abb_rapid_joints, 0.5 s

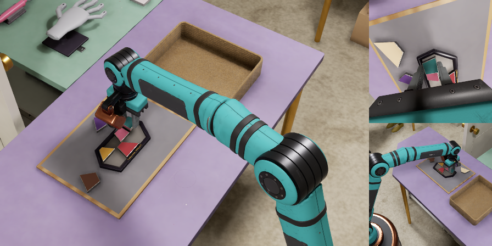R joints -3 20 86 0 74 -103, 845 36 49, 0 0 -100, -97 -26 0, 34. Camera 0 584 1301, 46 -42 -79, -66 -75 1
MoveAbsJ [-2.6,19.6,86.4,-0.1,73.7,-102.5], vmax, fine, tool0;
g_MoveTo 34.1;

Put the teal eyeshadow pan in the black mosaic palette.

MoveAbsJ [-2.6,19.7,86.6,0.1,73.4,-102.5], vmax, fine, tool0;
g_MoveTo 30.1;
